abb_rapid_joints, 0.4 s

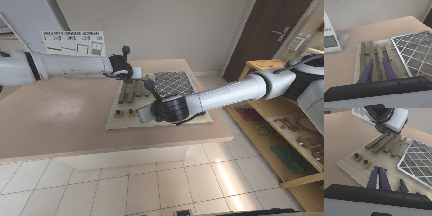R joints 95 24 -105 118 -143 62 84, 511 43 954, 67 38 -64, 50 -87 0, 9. L joints 104 19 -116 75 -122 46 74, 740 103 982, 77 -5 -64, -7 -100 0, 36. Torso joints 343. Base. Head -5 45. Camera 151 -7 1315, 70 -6 -71, -9 -100 0
T_ROB_R: MoveAbsJ [95.2,23.7,-104.6,118.3,-143.3,61.9,84.0], vmax, fine, tool0;
T_ROB_R: g_MoveTo 8.8;
T_ROB_L: MoveAbsJ [103.6,19.1,-116.3,75.0,-121.7,46.1,73.8], vmax, fine, tool0;
T_ROB_L: g_MoveTo 36.0;
Set_torso [343.2];
Set_base [0.0,0.0,0.0];
Set_head [-5.0,45.0];

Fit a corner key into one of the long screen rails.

T_ROB_R: MoveAbsJ [93.2,24.6,-105.5,120.5,-146.6,63.1,85.7], vmax, fine, tool0;
T_ROB_R: g_MoveTo 0.0;
T_ROB_L: MoveAbsJ [104.0,21.6,-116.6,78.5,-124.1,48.2,77.5], vmax, fine, tool0;
Set_base [0.1,0.0,0.0];
Set_head [-4.8,45.0];
